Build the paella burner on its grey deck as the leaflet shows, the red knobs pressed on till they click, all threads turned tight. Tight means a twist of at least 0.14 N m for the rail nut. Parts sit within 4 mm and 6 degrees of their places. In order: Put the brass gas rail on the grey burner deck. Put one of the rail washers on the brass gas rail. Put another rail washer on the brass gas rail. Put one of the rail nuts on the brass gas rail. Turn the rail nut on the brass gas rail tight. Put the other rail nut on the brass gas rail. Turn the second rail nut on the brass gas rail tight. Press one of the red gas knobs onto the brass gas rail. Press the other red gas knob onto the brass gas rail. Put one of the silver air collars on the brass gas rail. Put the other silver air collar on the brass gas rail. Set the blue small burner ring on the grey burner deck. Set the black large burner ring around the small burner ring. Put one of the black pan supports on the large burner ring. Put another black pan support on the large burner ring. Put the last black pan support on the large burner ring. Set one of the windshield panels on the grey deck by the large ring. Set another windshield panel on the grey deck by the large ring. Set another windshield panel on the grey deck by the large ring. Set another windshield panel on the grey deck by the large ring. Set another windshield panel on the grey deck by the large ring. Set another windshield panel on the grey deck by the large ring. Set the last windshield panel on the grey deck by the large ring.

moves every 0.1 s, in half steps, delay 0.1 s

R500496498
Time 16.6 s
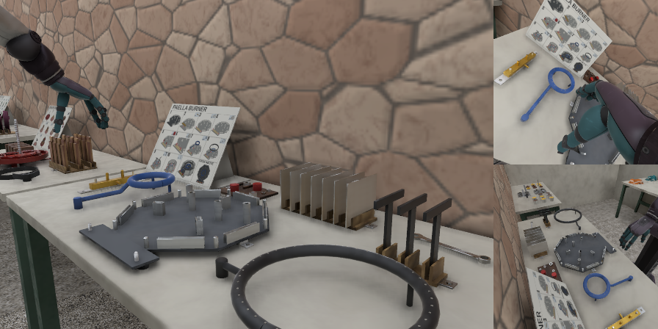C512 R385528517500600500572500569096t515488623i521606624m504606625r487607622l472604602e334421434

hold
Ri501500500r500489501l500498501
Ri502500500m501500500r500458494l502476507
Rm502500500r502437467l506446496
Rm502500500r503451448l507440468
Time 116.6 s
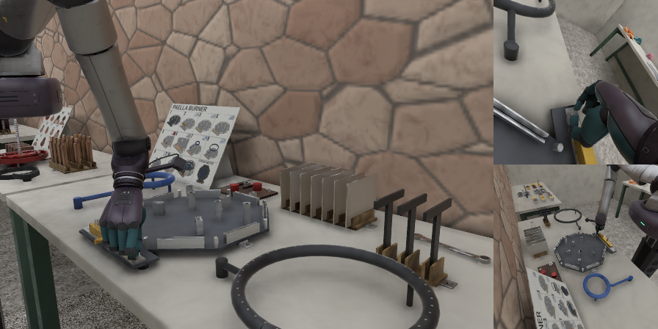C512 R442583432500600500507500400004t518531606i518557608m506544574r490540566l478539559e433458413

R498498502500596500500l501500498e486530481
R498498502500634498500t500505498i501493497m500500497r500500497l500500498
R496498502500652500500t501506497m500500497l500500498e461550458
R498498502500660500500t501507497i501492496r500501498
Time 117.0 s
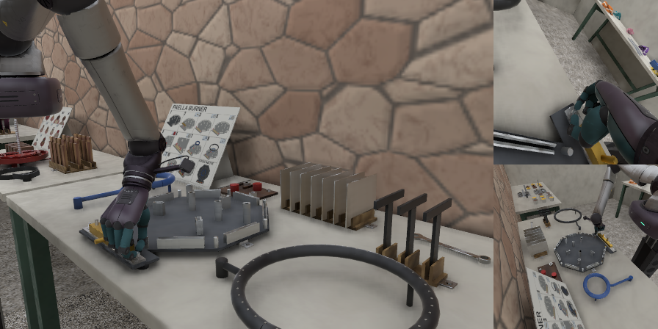C512 R442583432500600500468500405003t517533606i518558608m506544571r490540563l479539557e431461411

R498498504502662500500t501507496l500501499
R500498504502664500500t501508496i502491495r500501499l500501499e434550446
R500498502502656500500i502490494m500500499r500501499
R500498502502616502500t501509495
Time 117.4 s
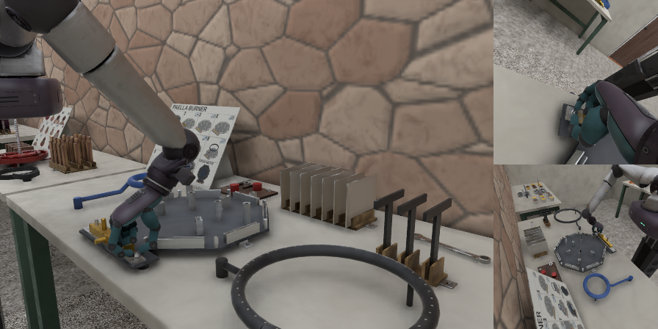C512 R442583433500600500407500462003t518533606i518558609m506544569r490541561l478540555e424468404

hold
R501500506500530500500t502512494i502489494m500500499r500500499l501500499
hold
Rt502513493i503487493m500500499r500501499l500500499
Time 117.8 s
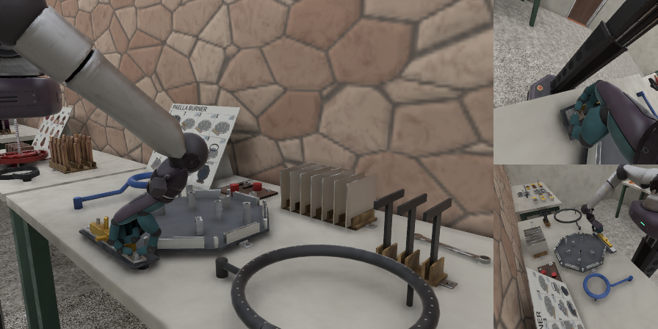C512 R442583432499600501401499510002t517533607i518557608m506544567r490541560l478541555e416472398

hold
Rt501511495i502490495m500500499
R500500504500496500500t500504498i501496498m500501500r500499500
R498500504500486500500t499499500i500501500m500500501
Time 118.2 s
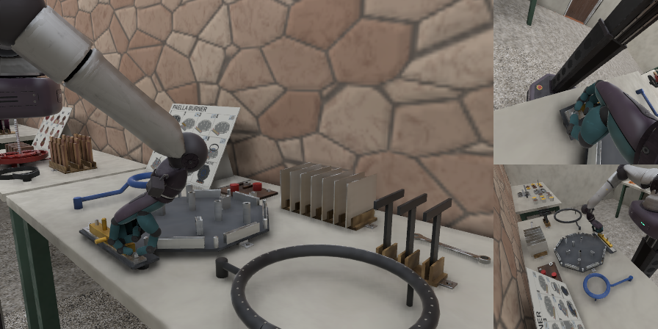C512 R442583432500600500401500512002t519533607i518557608m506544566r490542559l478541554e416472398

R498500502500446500500t499496501i499503500m500500501
R498500502500402500500t499494501i499506500e550478533
R498498500500366500500t500496500i499507500m500500502r500500502l500500502
R494498501500348500500t500500499r500500503l500500503e561462550
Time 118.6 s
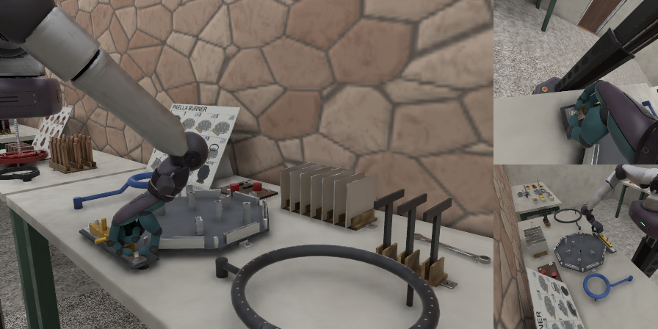C512 R442583433500600501401500490008t518530607i518560608m506544567r490541559l478540554e420471401

R496496498500342498500i500502500m500500505r500500504l500500503
R498496498498342498500m500500505r500501504e547450543
R500494498498342500500i500499500m500500502r500500502l500500502
R500496500498348500500m500500502r500500502e532452535
